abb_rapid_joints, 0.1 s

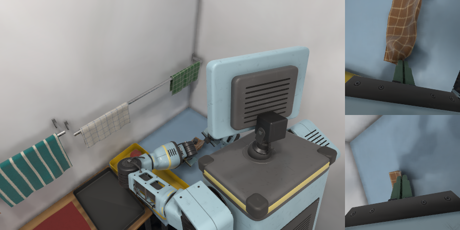R joints 34 12 -27 115 -3 -101 -76, 481 -185 63, 46 -14 -88, -87 -25 -42, 2. L joints 93 22 -103 111 48 -71 22, 427 14 63, 32 -17 -93, -93 -26 -27, 2. Torso joints 464. Base. Camera -122 456 1099, 60 -39 -70, -52 -85 2
T_ROB_R: MoveAbsJ [33.9,12.1,-27.4,114.7,-2.5,-101.2,-75.9], vmax, fine, tool0;
T_ROB_R: g_MoveTo 2.1;
T_ROB_L: MoveAbsJ [93.2,22.0,-102.7,111.4,48.3,-70.7,22.5], vmax, fine, tool0;
T_ROB_L: g_MoveTo 2.1;
Set_torso [463.7];
Set_base [0.0,0.0,0.0];

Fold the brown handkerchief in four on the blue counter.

T_ROB_R: MoveAbsJ [35.0,12.5,-27.1,116.0,-2.2,-99.8,-76.2], vmax, fine, tool0;
T_ROB_R: g_MoveTo 4.0;
T_ROB_L: MoveAbsJ [94.7,22.3,-102.0,113.3,46.9,-73.0,23.8], vmax, fine, tool0;
T_ROB_L: g_MoveTo 4.0;
Set_base [0.0,-0.1,0.0];
